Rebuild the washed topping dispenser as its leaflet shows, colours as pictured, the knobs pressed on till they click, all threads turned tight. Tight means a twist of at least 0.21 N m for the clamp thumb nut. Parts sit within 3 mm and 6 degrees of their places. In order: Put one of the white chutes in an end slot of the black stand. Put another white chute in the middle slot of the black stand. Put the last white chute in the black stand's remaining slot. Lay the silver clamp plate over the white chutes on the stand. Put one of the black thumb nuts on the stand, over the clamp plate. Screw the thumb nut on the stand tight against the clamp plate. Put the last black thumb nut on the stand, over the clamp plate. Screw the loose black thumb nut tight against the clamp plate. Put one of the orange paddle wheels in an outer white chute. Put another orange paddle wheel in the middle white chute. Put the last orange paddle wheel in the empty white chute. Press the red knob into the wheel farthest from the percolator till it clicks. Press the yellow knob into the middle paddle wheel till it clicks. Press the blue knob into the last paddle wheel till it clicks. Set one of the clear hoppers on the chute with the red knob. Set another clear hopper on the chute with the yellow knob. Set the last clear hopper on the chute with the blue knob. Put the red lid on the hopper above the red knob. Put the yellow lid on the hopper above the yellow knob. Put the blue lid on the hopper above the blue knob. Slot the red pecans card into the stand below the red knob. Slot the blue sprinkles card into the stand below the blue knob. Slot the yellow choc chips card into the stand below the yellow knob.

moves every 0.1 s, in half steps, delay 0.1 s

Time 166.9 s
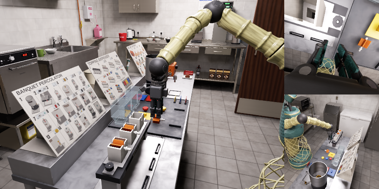C523 R521616468500600500529500596033e600497539

R539546585e534514559
R537544585e534516557
R536542580e533516553
R534540574e530516548
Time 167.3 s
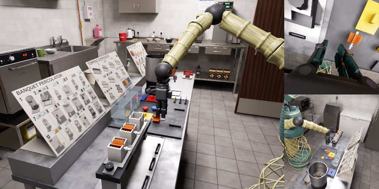C523 R528625485500600500529500596033e605500549

R528534564e526514540
R523528552e522512533
R519522538e518508524
R513514527e512506516
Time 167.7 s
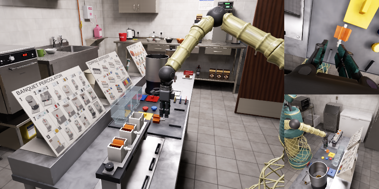C523 R535633500500600499529500596033e612504559

R508508517e508504510
R504504507e503502505
hold
hold
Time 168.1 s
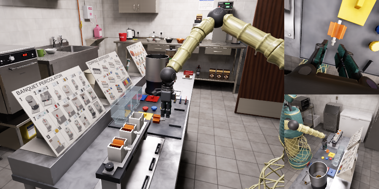C523 R537635503500600500529500596033e613504561

hold
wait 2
R500516500
R500534500
R500542500
